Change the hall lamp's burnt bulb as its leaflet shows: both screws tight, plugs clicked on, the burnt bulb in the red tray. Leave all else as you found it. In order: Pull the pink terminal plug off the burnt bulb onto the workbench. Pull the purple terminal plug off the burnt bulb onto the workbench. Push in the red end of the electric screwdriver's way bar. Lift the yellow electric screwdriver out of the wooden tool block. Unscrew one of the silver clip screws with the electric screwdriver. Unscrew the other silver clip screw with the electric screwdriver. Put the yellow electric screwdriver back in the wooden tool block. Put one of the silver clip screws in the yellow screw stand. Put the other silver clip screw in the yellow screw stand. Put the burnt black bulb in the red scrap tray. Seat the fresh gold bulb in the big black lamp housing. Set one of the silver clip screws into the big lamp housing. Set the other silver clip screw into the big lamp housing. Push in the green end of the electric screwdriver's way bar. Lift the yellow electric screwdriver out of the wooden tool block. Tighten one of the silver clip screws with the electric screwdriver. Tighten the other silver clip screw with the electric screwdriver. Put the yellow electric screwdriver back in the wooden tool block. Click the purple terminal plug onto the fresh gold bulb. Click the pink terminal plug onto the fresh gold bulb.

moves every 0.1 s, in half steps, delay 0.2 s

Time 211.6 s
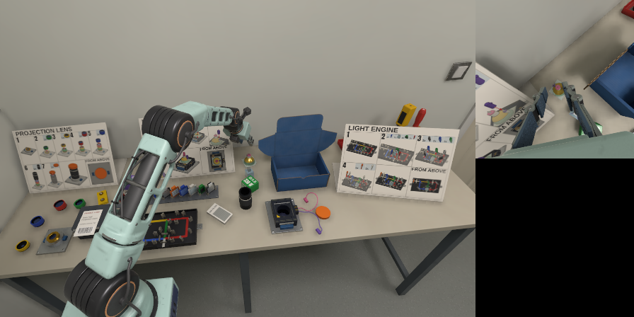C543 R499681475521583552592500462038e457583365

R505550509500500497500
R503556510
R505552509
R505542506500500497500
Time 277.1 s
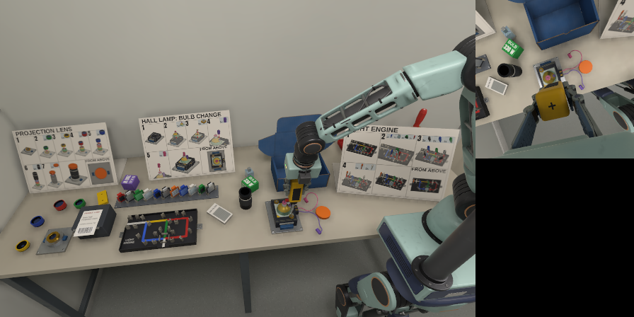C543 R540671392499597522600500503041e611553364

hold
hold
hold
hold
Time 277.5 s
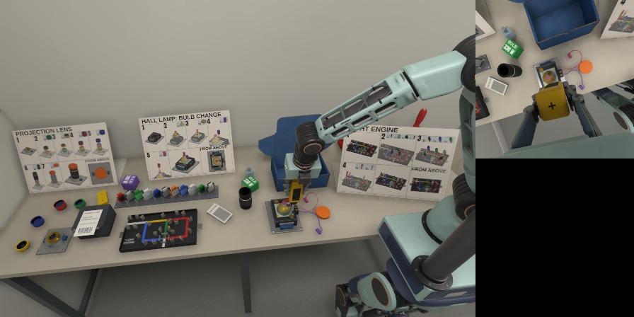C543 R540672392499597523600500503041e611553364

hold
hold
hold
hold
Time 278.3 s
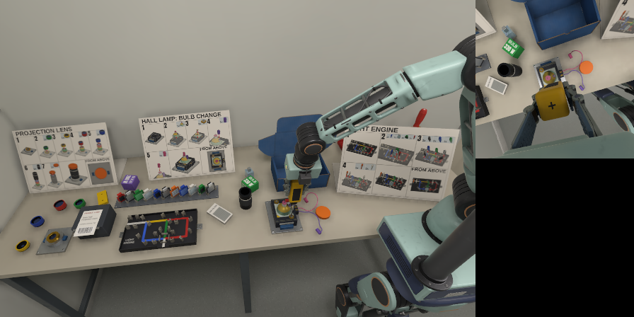C543 R540672392498597523600501505041e611553364

hold
R500506500
R500500500
R500498500500498500500
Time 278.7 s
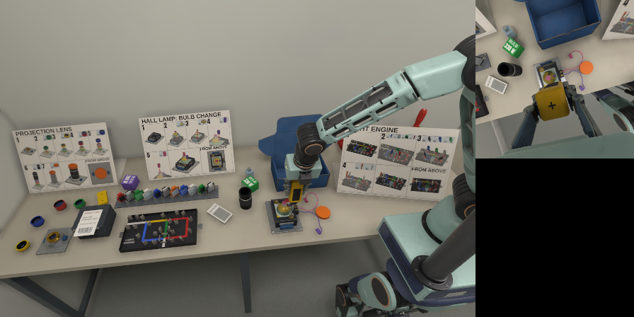C543 R540672392498597523600501506041e611553364

R500496500500492500500
R500490500
R500484500
hold
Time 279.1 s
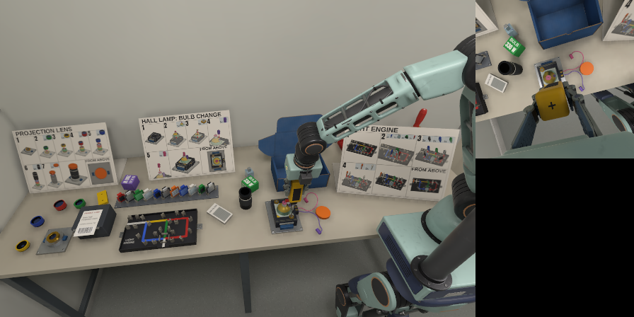C543 R540672392498597523600500509041e612553364

hold
hold
R499492498
R496482498
R486468498
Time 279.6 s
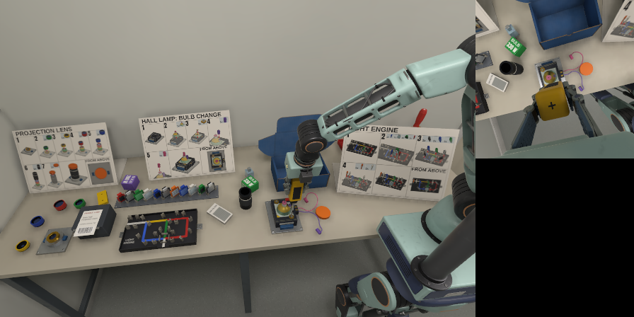C543 R540670392498597523600500509041e613552364

R474458500
R457454511
R449458525
R453472547
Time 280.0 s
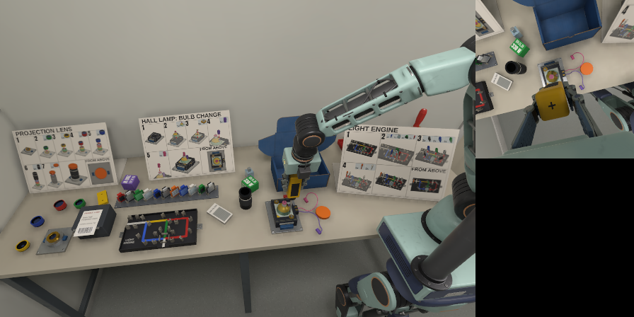C543 R537664392498597523600500509041e614552363

R466488563
R483506562
R495522555
R505530535
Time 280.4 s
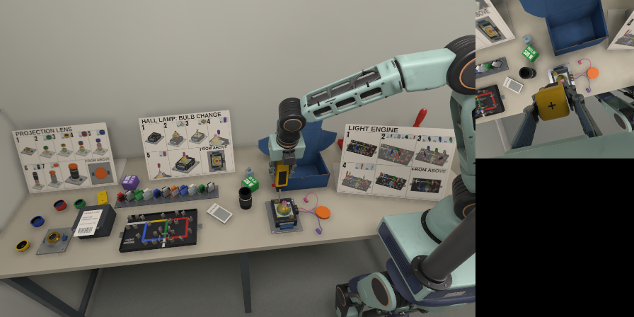C543 R527658401498597523600500509041e608556368

R507530518
R505524506
R503516500
R500506500
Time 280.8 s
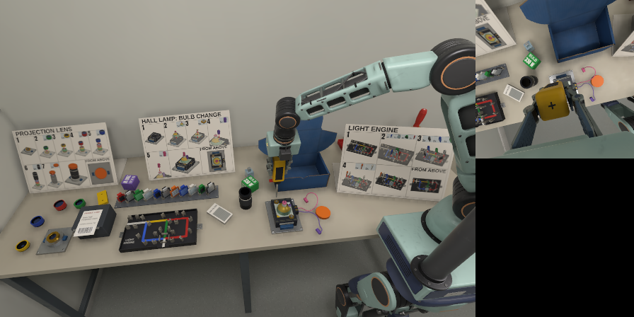C543 R527664410498597523600500509041e605558372

hold
R500496500498500501500
hold
R502498499
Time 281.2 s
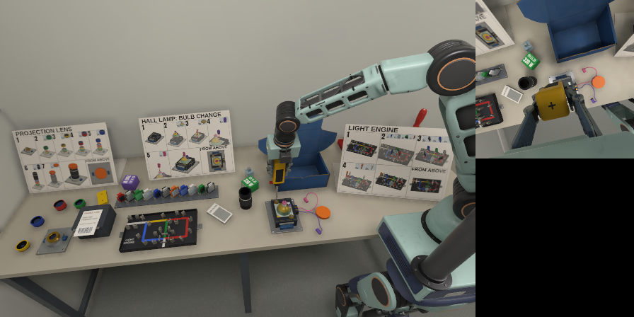C543 R527666410498597523600500509041e604559372

hold
hold
hold
R500502500
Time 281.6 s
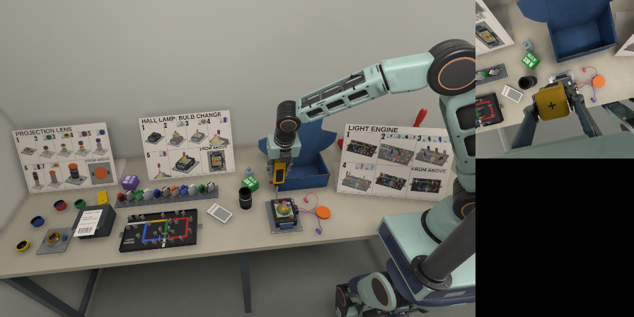C543 R527666410497597522600501509041e605558373

R502506499
R502510499502500499500
R503514498
R503516498
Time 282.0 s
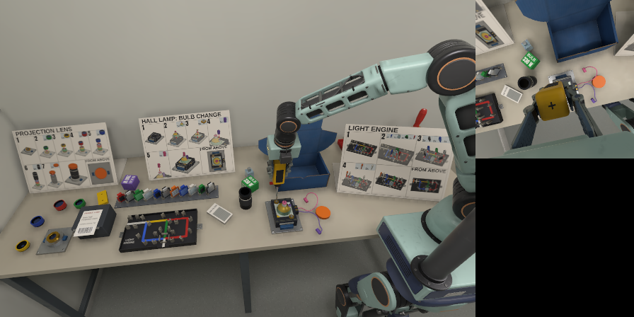C543 R527667410497597522600500509041e604559373

R503516500501500502500
R501514502
R500514500
R500518500
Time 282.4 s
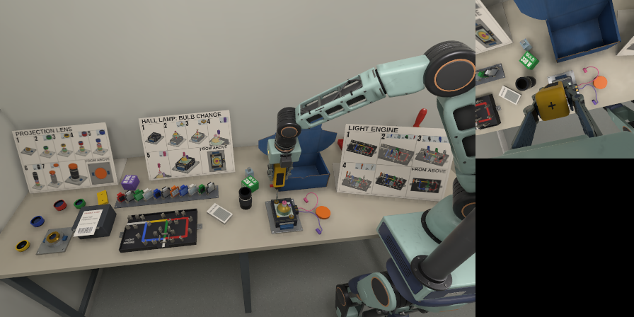C543 R528671410497597523600501509041e603559373

R500520500
hold
hold
hold
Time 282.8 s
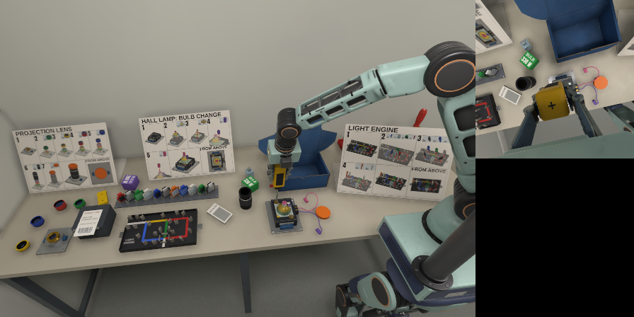C543 R528671410497597524600501509041e603559373

hold
hold
hold
hold
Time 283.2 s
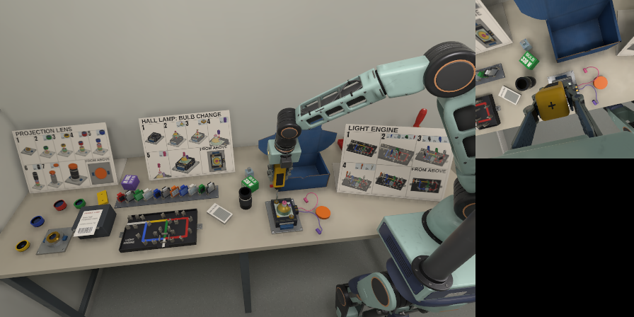C543 R528671410497597524600501509041e603559373

hold
hold
hold
hold
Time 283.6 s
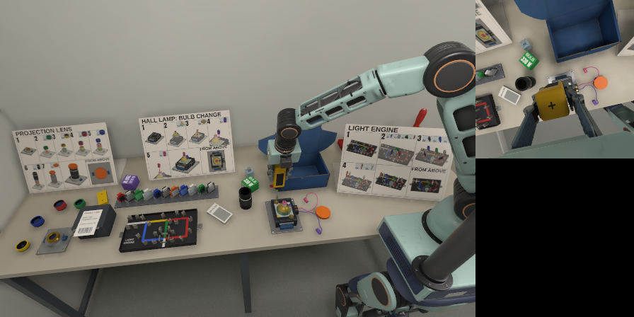C543 R528671410497597524600501509041e603560373

hold
hold
hold
hold
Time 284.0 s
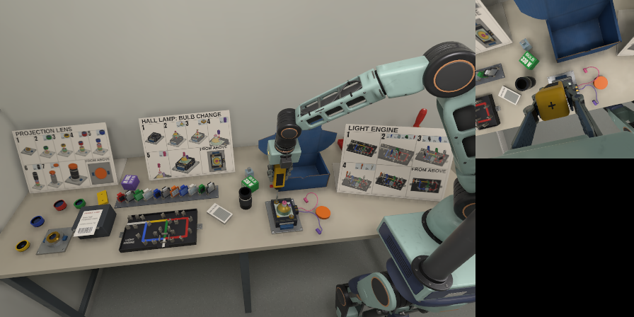C543 R528671410497597524600501509041e603560373

hold
hold
hold
hold
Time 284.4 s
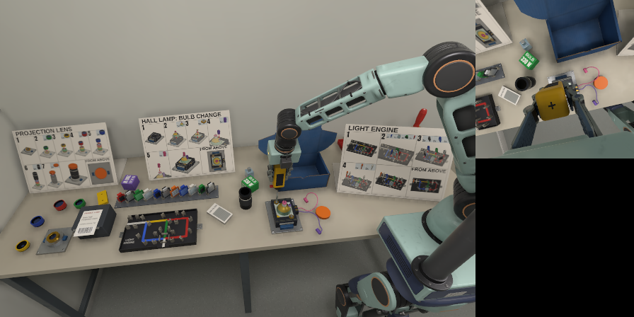C543 R528672410497597524600501509041e602560373

hold
hold
hold
hold
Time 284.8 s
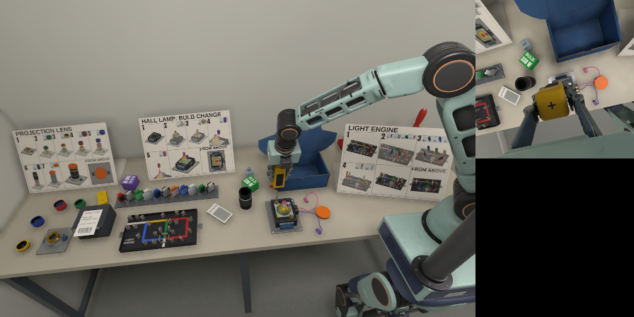C543 R528672410497597524600501509041e602560373

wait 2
R502506499
R502500499499504498500
R502498499499498498500
R502496499499492498500
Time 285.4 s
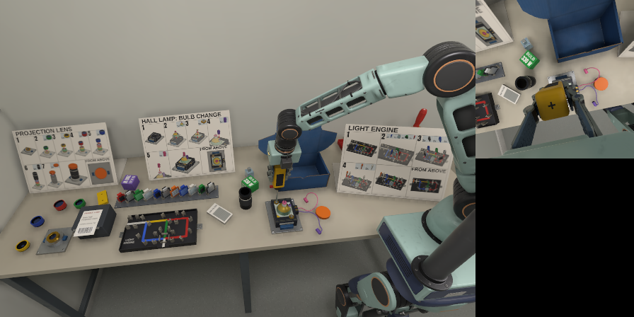C543 R528672410497597524599501512041e603559373

R502490499
R502486499
R500488500
hold
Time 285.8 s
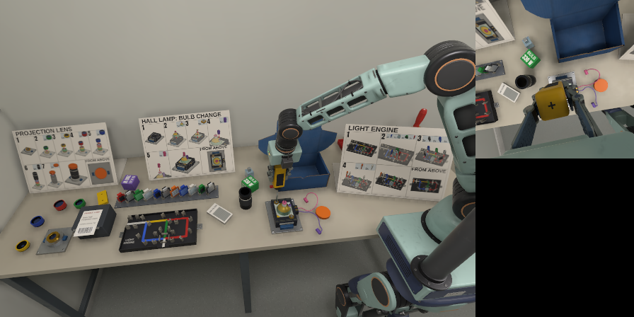C543 R528671410496597524599500515041e604559373

hold
hold
R500490500
R503480500
R508462507501502502500
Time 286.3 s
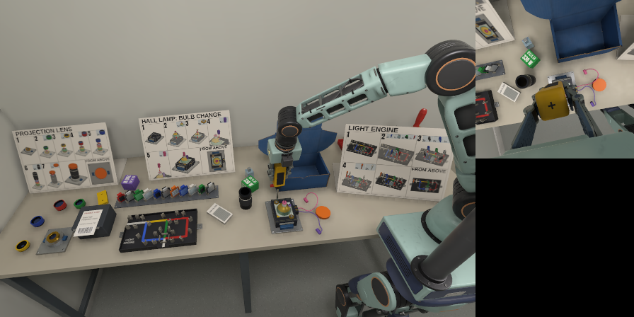C543 R528670410497597523599500515041e604559373

R517444515500506500500
R530430525499510498500
R539422536498514501500
R547418547500518500500
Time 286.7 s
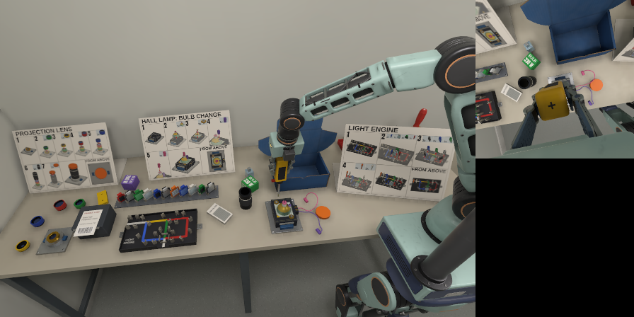C543 R530662411497597523599500513041e608556372

R552420553499520498500
R553426557499522498500
R556432560499524498500
R559434561499524498500
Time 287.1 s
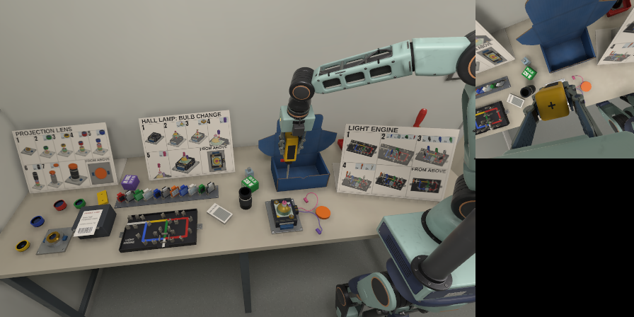C543 R539645421499597522600500500041e616552370

R561436564499524498500
R565440566500526500500
R568444566500526500500
R571448564499526498500
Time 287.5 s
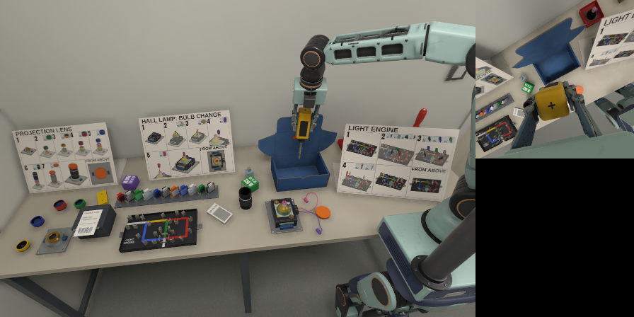C543 R552631435504598521598500482041e621551371

R574452564499528498500
R577456564500528500500
R578462563500526500500
R583466562502528499500
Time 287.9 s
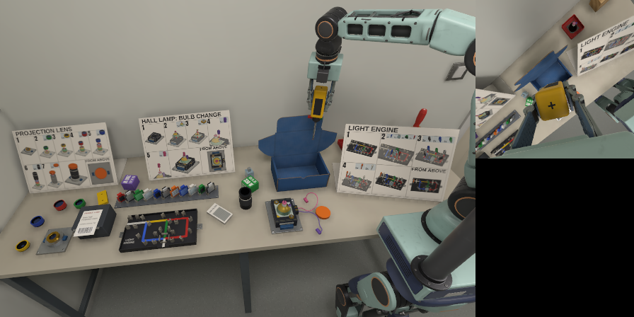C543 R567619449508598518593499463041e624551374

R583472559502528499500
R586476560500528500500
R587482558500526500500
R592490557500526500500
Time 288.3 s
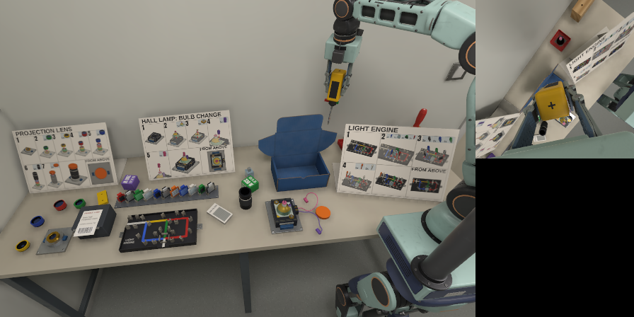C543 R585612463512598516583499444041e626552379

R595494555500528500500
R594500551502526499500
R594506548502526499500
R595512545502526499500
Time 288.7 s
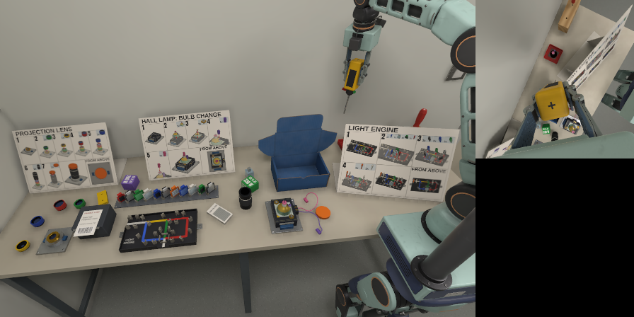C543 R605610476514598513569499428041e629555387

R597516545502524499500
R596522541502522499500
R595526539502522499500
R595532536502522499500
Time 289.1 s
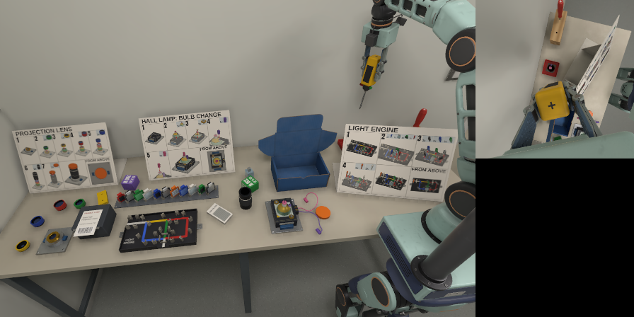C543 R626612486517598510554499416041e632558395

R594536535502522499500
R595540529502522499500
R592542526502520499500
R592548526502518499500
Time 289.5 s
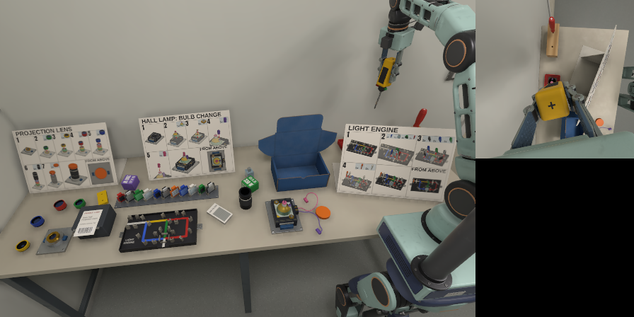C543 R647620495519598508539500408041e638563403

R591552525502518499500
R587554523502516499500
R586558521502516499500
R583564521502514499500
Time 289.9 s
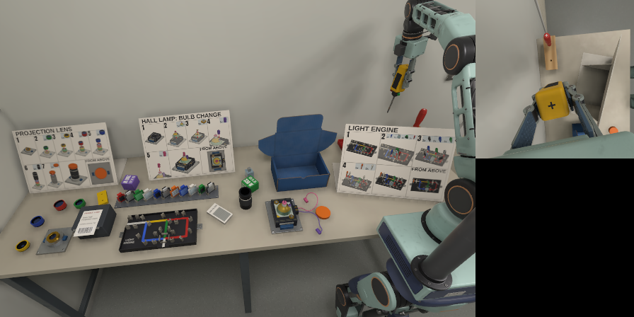C543 R668630501520598505525500403041e644569411

R576568521502512499500
R565572517502512499500
R551570516502510499500
R536560513502506499500
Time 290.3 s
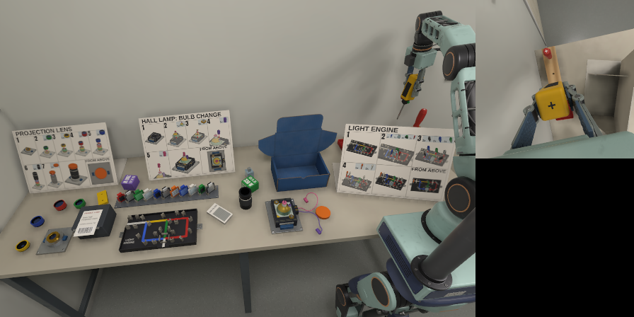C543 R685645506521598503515500401041e652577418

R522548508
R508530501
R502516499
R497504500
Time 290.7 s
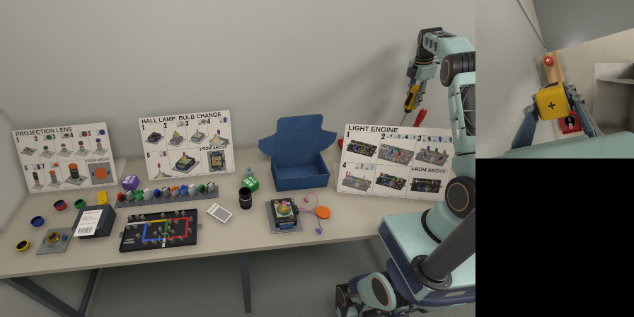C543 R694659509521598503510501400041e656584423

hold
R499498498500502500500
hold
hold
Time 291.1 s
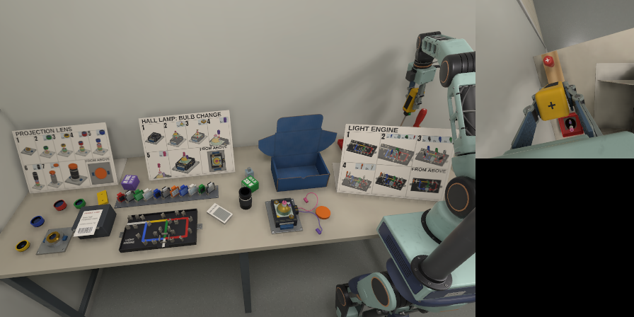C543 R694661509522598503510501401041e655584423

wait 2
R498504501
R498514501
R498524501
R498528501
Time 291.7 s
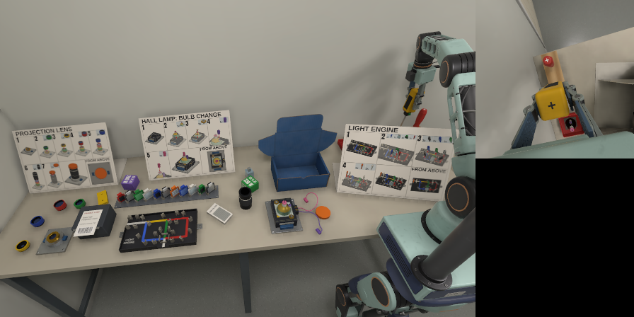C543 R694662509522598503509501400041e655585423

R500522503502498499500
R500514500
hold
hold
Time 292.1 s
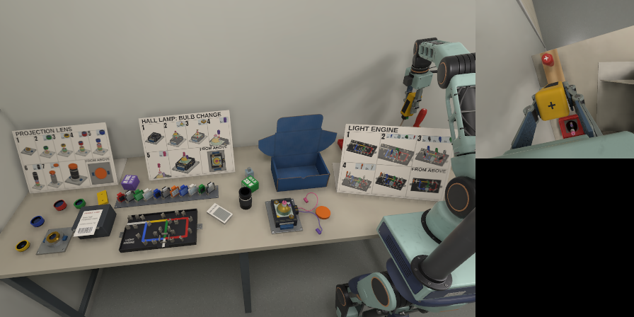C543 R694667510522598503510501400041e655586424

hold
R500498500
R500500500
R500508500
R499518498
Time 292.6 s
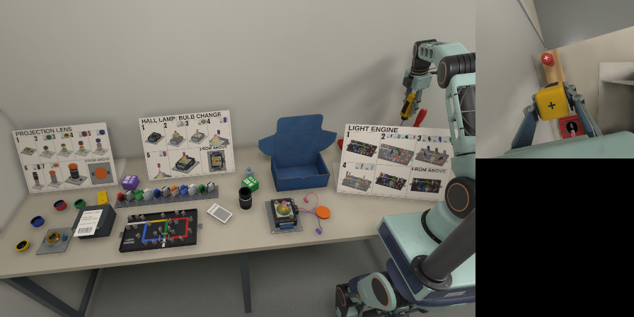C543 R694668510522597504510502401041e655586424

R499534498
R499544498
R500542500
R500532500
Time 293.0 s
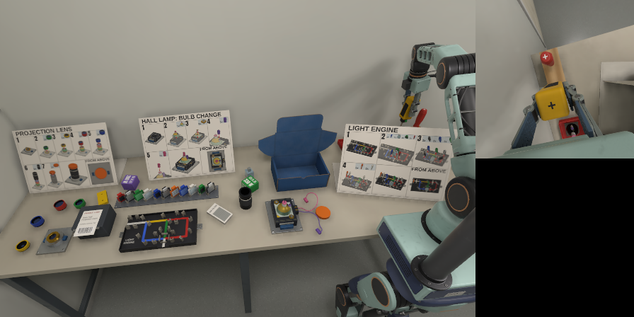C543 R694673510522597504510502401041e655587425

R502520499
R502510499500502500500
R500502500
hold
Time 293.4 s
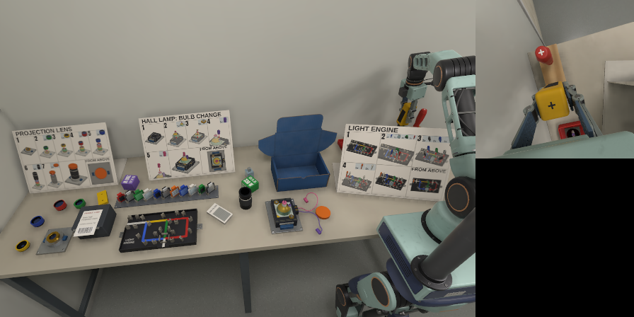C543 R694681510522598504510501401041e655589426

hold
hold
R502500499500500500540
R502500499500500500540
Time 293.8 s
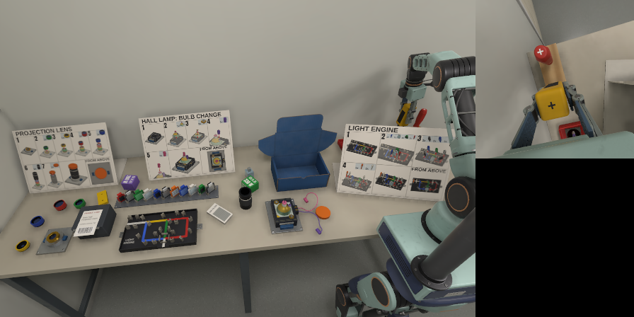C543 R694681510522598503509501400041e655590427

R500498500499500498540
R497500500500500500540
R497502500500500500532
hold
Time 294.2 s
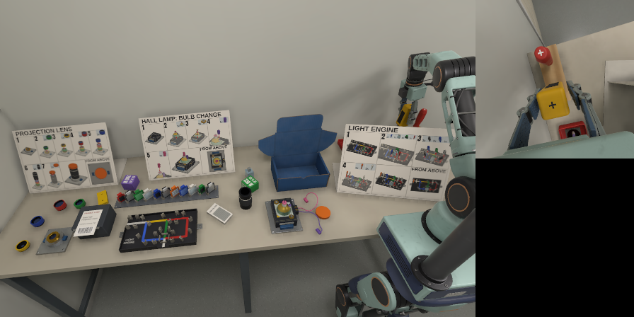C543 R694681510522597503509501400067e655590427

hold
hold
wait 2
R494490499
R486478498
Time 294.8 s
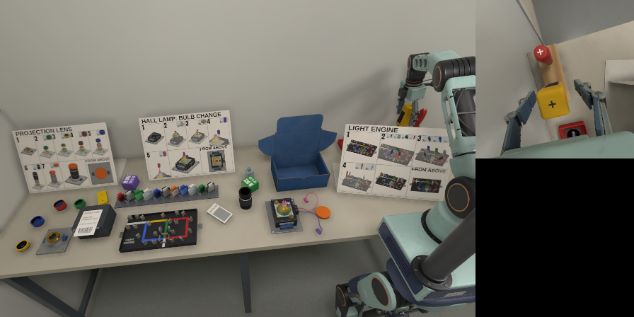C543 R694681510522597503509501400092e655590427

R473456498
R460438498500498500500
R453426496500494500500e485466478
R453424489498492501500e487464474
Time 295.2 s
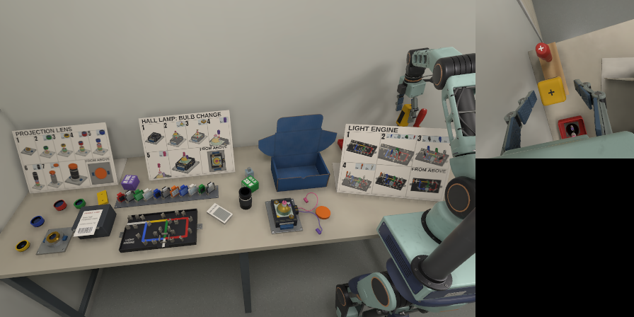C543 R690674509522597504509501400092e653587425

R456430484497484502500e485460471
R455438479497474502500e487456467
R460452473497468502500
R465460472495464504500
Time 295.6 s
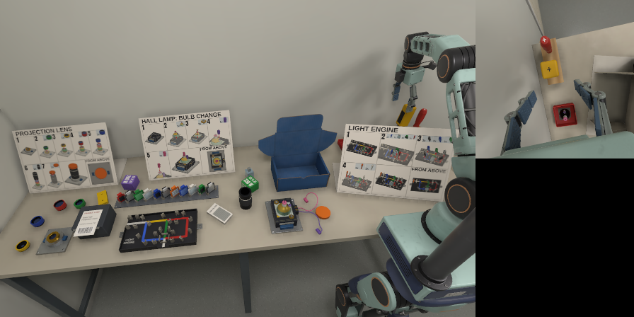C543 R680659507521598505519501402092e649578419

R464468475495464504500
R466474476495462504500
R464476477497462502500
R467478478497462502500
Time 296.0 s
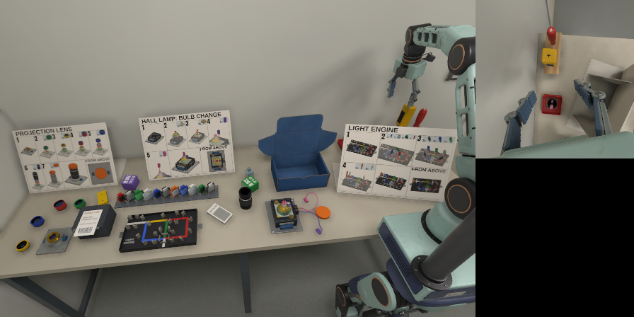C543 R672650501517598507545499411092e648569411

R467480481497462502500
R465480482497462502500
R465480482498462501500
R467482481498464501486
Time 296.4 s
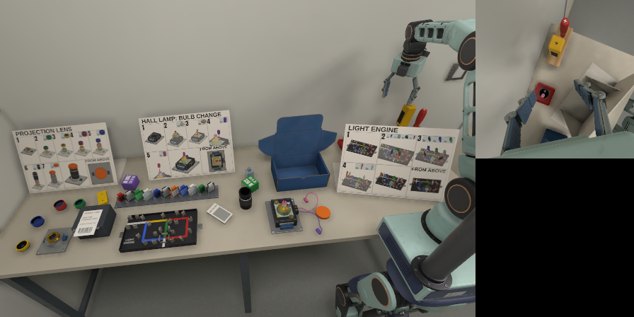C543 R664646496513599509569498428092e647563404

R468484482498464501500
R468484482498462501461
R467486481498462501500
R465484482500462500473
